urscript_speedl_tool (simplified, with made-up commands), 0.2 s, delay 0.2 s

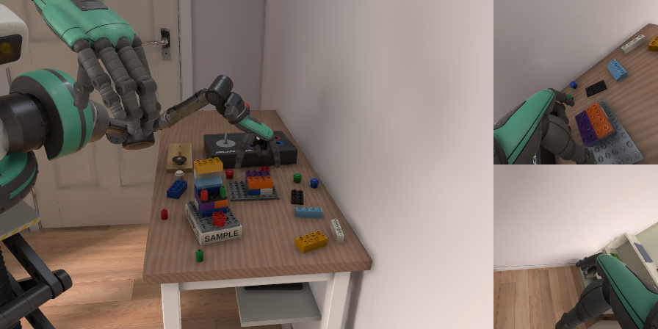R -148 152 462, 0 100 0, 85 0 -53, 96, tips 15 -12 123, 21 106 124, 4 106 125, -13 107 122, -28 104 102. L 47 463 988, -1 100 0, -99 -1 -15, 64, tips 15 7 124, 16 -100 125, 6 -44 74, -10 -40 66, -21 -39 59. Base. Camera 537, 2 43 90, 100 -4 0

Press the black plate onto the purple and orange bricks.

right: speedl(in_tool([0.000, 0.000, 0.000, 0.00, 0.00, 0.00]), a=5)
right: rq_move(0)
right: set_thumb([0.000, 0.000, 0.000])
right: set_index([0.000, 0.000, 0.000])
right: set_middle([0.000, 0.000, 0.000])
right: set_ring([0.000, 0.000, 0.000])
right: set_little([0.000, 0.000, 0.000])
left: speedl(in_tool([0.025, -0.050, -0.005, 0.00, 0.00, 0.04]), a=5)
left: rq_move(166)
left: set_thumb([0.003, -0.040, -0.058])
left: set_index([0.003, 0.042, -0.057])
left: set_middle([0.000, 0.000, 0.000])
left: set_ring([0.000, 0.000, 0.000])
left: set_little([0.000, 0.000, 0.000])
set_base([0.000, 0.000, 0.00])
